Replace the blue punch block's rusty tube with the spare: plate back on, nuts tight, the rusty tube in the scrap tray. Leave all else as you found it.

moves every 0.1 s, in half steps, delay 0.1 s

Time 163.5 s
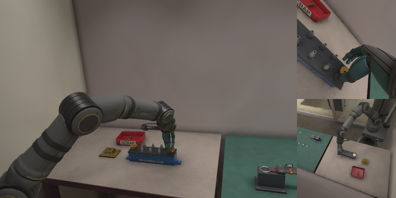C517 R511618473500600500530500596040t514512605i520564606m505563605e455548392

R506500531t498509499
R518500528500496500500t497508499
R523500523t496506499
R523500523t495503500
R519500522500498500500t495500500
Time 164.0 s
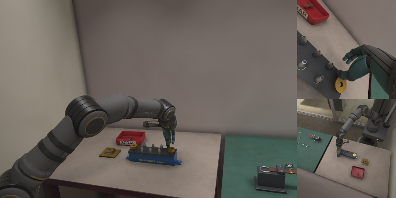C517 R513618479500600500527500596030t514521603i520564606m505563605e456552397

R524500515t499495501
R535500501500498500500t501494501
R540500480500498500500
R533498465502496500500
R518498453
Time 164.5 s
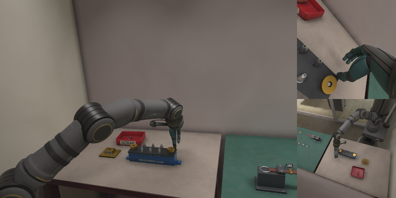C517 R518618480500600499526501597035t512516605i520564606m505563605e460558400

R503498449500496500500
R485500450
R472500457500494500500
R460500471500478500500
R456500486500460500500
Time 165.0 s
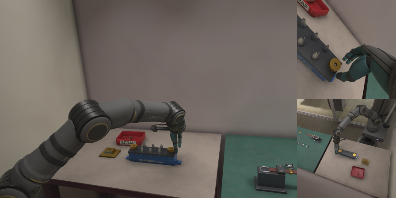C517 R518618470500600500523500597036t512515605i520564606m505563605e459554392

R465500497500442500500
R482498501500434500500
R494500501500434500500
R500500500500440500500t500504500i500496500m500498500
R500500500498456500500t500506500i500494500m500495500
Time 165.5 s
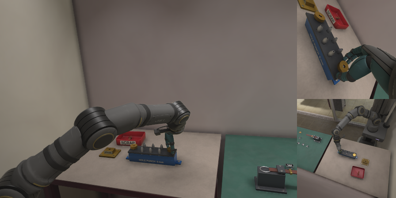C517 R513618469500600500486500599036t512515605i520564606m505563605e463558390

R500500500498472500500i500494500
Rt500505500i500495500m500495500
R500500500500500500500t501506498i500496499m500498499
R500500500500530500500t501516496i499492498m500494498e492474475
R500498500500564500500t502520494i499490497m500492497
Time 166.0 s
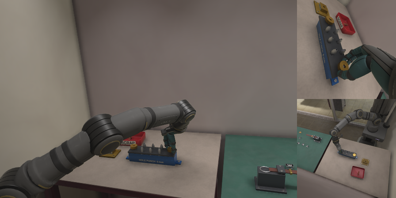C517 R513618469500600500465500594024t513521605i520558606m505558605e466564394

R500498500500596500500t502518494
R500498502500616500500t502518495
R500500502500624500500t503517495
R500500500500624500500t504516495
R502500500502618498500i498492498m500494498
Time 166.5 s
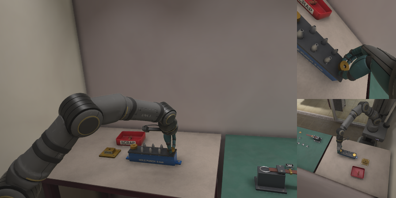C517 R512618469499600499537502593021t509523604i521556605m505557604e455548390

R502500500502610498500t507515496i498493498
R504498499502602498500t509513497i498494499
R502498500502594500500t511512497m499494498
R500498502500586500500t512511498m499496499
R499498504500578498500t512508499i498494499m500498500
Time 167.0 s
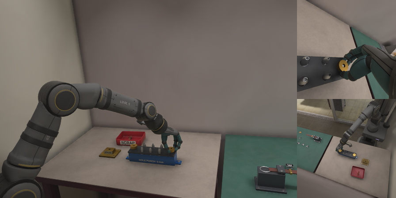C517 R513618468499600500591501541019t506524603i521557606m505555604e437541406

R497498506498570498500t511506500i498495499m500501501
R497498508498560498500t510504500i499496499
R497498510500540498500t509502500i499497499m500502501
Rt508502500m500502500
R499500506500506500500t508502500i500498499
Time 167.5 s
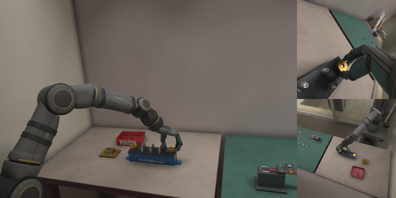C517 R513618468500600500600500499021t507523604i520557606m505555605e431544416

Rt507502500m500502500
Rt507502500i500499500
Rt505502500m501500500
R499500506t502501500i500499500m500499500
R499500506t499500500i500500499m500499500
R499500506t500499500i500501500m499501500
Rt501498500i500502500m500503500
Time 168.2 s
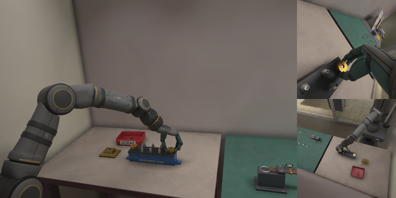C517 R513618468501600501600499497023t506521604i520557605m505557605e431545417

R498500502t502497500i500503500m500504500
R500498500t502494500i500505500m500506500
R500486500t504495500m500503500
R500470498t504498500m500502500
R493452493509506495500t504500500
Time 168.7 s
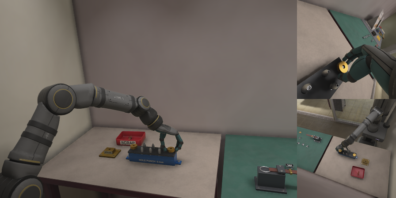C517 R513617469500600500600500498034t508515604i520562605m505562605e431545417

R484436484522516487500
R470422472541528478500
R460416461554536470500
R456420458562540467500t501500500
R458434461564540467500
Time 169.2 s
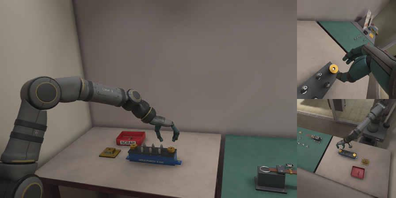C517 R509603465513597519598490484035t512515604i520563605m505563605e421536408

R468452472557534472500
R477466483546528480500
R489480491529516488500
R495488497513508494500
R500496500
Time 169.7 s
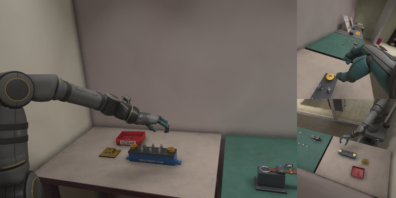C517 R503592460537580547589484457035t513515604i520563605m505563605e413530394

hold
hold
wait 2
R502502500500502500500
hold
hold
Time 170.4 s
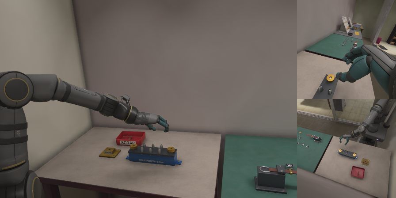C517 R503592460538579548588484456035t513515604i520563605m505563605e413530394

R502500500
hold
hold
hold
hold
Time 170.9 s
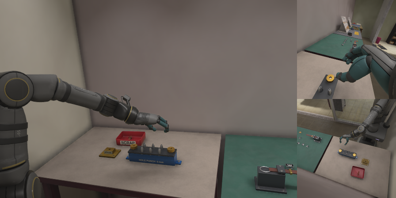C517 R503592460539579548588484455035t513515604i520563605m505563605e413530394

hold
hold
hold
hold
hold
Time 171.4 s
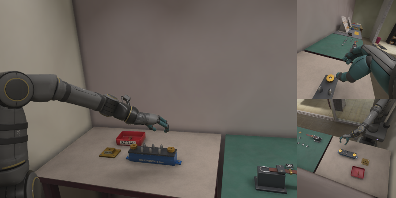C517 R503592460539579548588484455035t513515604i520563605m505563605e413530394

done
